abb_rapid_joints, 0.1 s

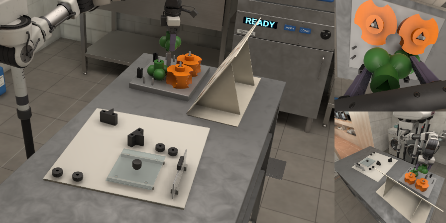R joints -85 105 84 72 77 100 -16, 647 440 1040, 0 -1 -100, 45 -89 1, 80. Torso joints 621. Base. Camera 1216 -1181 1760, -28 81 -52, 93 36 5
MoveAbsJ [-84.9,104.6,84.3,72.4,77.0,99.7,-16.3], vmax, fine, tool0;
g_MoveTo 80.5;
Set_torso [620.9];
Set_base [0.0,0.0,0.0];

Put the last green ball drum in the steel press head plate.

MoveAbsJ [-86.1,104.6,85.0,68.2,78.1,99.8,-13.2], vmax, fine, tool0;
g_MoveTo 70.5;
Set_base [-0.3,0.1,0.0];
